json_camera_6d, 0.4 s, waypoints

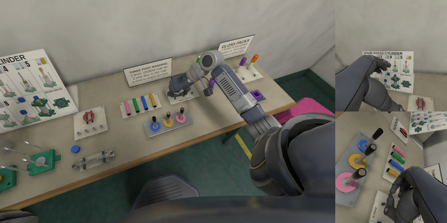R 48 -75 687, 2 35 93, -99 14 -3, 1, tips 17 35 106, 19 57 107, 6 44 67, -10 41 60, -21 40 54. L -395 -31 285, 13 2 99, 78 62 -11, 96, tips 15 12 123, 21 -106 124, 4 -106 125, -13 -107 122, -28 -104 102. Base. Head -14 59. Camera 636, 0 -52 -86
{"right": {"position": [0.048, -0.075, 0.687], "rotation": [0.140, 0.925, -0.354, -0.990, 0.139, -0.029], "gripper": 0.001, "thumb": [0.017, 0.035, 0.106], "index": [0.019, 0.057, 0.107], "middle": [0.006, 0.044, 0.067], "ring": [-0.010, 0.041, 0.060], "little": [-0.021, 0.040, 0.054]}, "left": {"position": [-0.395, -0.031, 0.285], "rotation": [0.616, -0.785, -0.068, 0.777, 0.619, -0.114], "gripper": 0.096, "thumb": [0.015, 0.012, 0.123], "index": [0.021, -0.106, 0.124], "middle": [0.004, -0.106, 0.125], "ring": [-0.013, -0.107, 0.122], "little": [-0.028, -0.104, 0.102]}, "base": [0.000, 0.000, 0.000], "head": [-0.253, 1.027]}

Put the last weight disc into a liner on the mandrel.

{"right": {"position": [-0.011, -0.033, 0.628], "rotation": [-0.112, 0.967, -0.229, -0.991, -0.092, 0.096], "gripper": 0.000, "thumb": [0.018, 0.038, 0.105], "index": [0.020, 0.054, 0.106], "middle": [0.006, 0.044, 0.067], "ring": [-0.010, 0.041, 0.061], "little": [-0.021, 0.040, 0.055]}, "left": {"position": [-0.395, -0.031, 0.285], "rotation": [0.616, -0.785, -0.069, 0.777, 0.620, -0.112], "gripper": 0.096, "thumb": [0.015, 0.012, 0.123], "index": [0.021, -0.106, 0.124], "middle": [0.004, -0.106, 0.125], "ring": [-0.013, -0.107, 0.122], "little": [-0.028, -0.104, 0.102]}, "base": [0.000, 0.000, 0.000], "head": [-0.251, 1.026]}
